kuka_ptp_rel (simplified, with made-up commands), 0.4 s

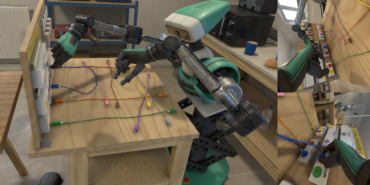R joints 123 2 -75 41 93 -54 -67, 779 74 155, 71 0 -70, 0 100 0, 2, tips 20 36 124, 16 62 126, 7 45 62, -10 43 56, -22 42 51. L joints 117 78 -58 119 94 -69 -40, 551 266 179, 66 24 -71, -35 94 0, 18, tips 16 -24 125, 15 -70 125, 6 -43 74, -10 -40 66, -21 -39 60. Torso joints 89. Base. Camera 714 1016 569, -26 -83 -50, -96 25 9

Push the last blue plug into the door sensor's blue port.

R: PTP_REL {A1 -0.54, A2 13.47, A3 -7.41, A4 26.35, A5 -10.94, A6 14.41, A7 16.32}
R: GRIP(16.1)
R: SET_thumb({thumb_x -3.1, thumb_y -13.3, thumb_z 0.3})
R: SET_index({index_x -1.3, index_y 11.8, index_z -0.6})
R: SET_middle({middle_x 0.0, middle_y 0.0, middle_z 2.1})
R: SET_ring({ring_x 0.2, ring_y -2.7, ring_z 2.8})
R: SET_little({little_x -0.4, little_y 0.3, little_z 2.7})
L: PTP_REL {A1 0.03, A2 0.00, A3 0.04, A4 -0.06, A5 0.05, A6 -0.03, A7 -0.05}
